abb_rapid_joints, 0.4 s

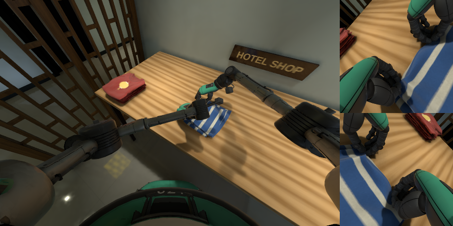R joints 63 32 -60 51 96 -71 -69, 575 -198 814, -10 -3 -100, 23 97 -5, 0, tips 16 47 119, 21 59 123, 4 62 123, -13 63 122, -28 65 109. L joints 54 2 -77 83 13 -94 98, 465 -101 815, -1 -11 -99, -91 -40 5, 0, tips 18 -48 118, 20 -61 124, 4 -62 123, -12 -63 122, -28 -66 109. Torso joints 280. Base. Head 0 48. Camera 115 0 1326, 60 0 -80, 0 -100 0
T_ROB_R: MoveAbsJ [62.9,31.5,-60.2,50.7,96.2,-71.4,-68.9], vmax, fine, tool0;
T_ROB_R: g_MoveTo 0.0;
T_ROB_R: Set_thumb [16.5,46.8,118.7];
T_ROB_R: Set_index [20.7,59.0,123.3];
T_ROB_R: Set_middle [4.2,61.7,123.4];
T_ROB_R: Set_ring [-12.7,63.2,121.6];
T_ROB_R: Set_little [-28.1,65.1,109.4];
T_ROB_L: MoveAbsJ [53.7,2.0,-77.2,83.0,13.4,-93.5,98.2], vmax, fine, tool0;
T_ROB_L: g_MoveTo 0.0;
T_ROB_L: Set_thumb [17.6,-47.9,118.0];
T_ROB_L: Set_index [20.5,-61.4,123.6];
T_ROB_L: Set_middle [4.3,-61.9,123.3];
T_ROB_L: Set_ring [-12.1,-63.5,121.8];
T_ROB_L: Set_little [-28.0,-65.7,109.4];
Set_torso [280.3];
Set_base [0.0,0.0,0.0];
Set_head [0.0,48.1];

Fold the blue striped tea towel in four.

T_ROB_R: MoveAbsJ [62.8,31.2,-60.1,49.2,96.4,-71.9,-70.0], vmax, fine, tool0;
T_ROB_R: g_MoveTo 6.5;
T_ROB_R: Set_thumb [16.1,45.2,120.1];
T_ROB_R: Set_index [20.7,59.3,123.4];
T_ROB_R: Set_middle [4.3,62.6,124.1];
T_ROB_R: Set_ring [-12.8,60.9,121.7];
T_ROB_R: Set_little [-27.1,63.1,109.4];
T_ROB_L: MoveAbsJ [53.3,1.6,-77.5,82.8,13.2,-93.6,98.5], vmax, fine, tool0;
T_ROB_L: Set_thumb [17.6,-59.1,113.3];
T_ROB_L: Set_index [20.7,-47.4,120.2];
T_ROB_L: Set_middle [4.2,-55.6,122.7];
T_ROB_L: Set_ring [-12.1,-58.3,121.8];
T_ROB_L: Set_little [-27.8,-60.2,109.4];
Set_base [-0.1,-0.2,0.0];
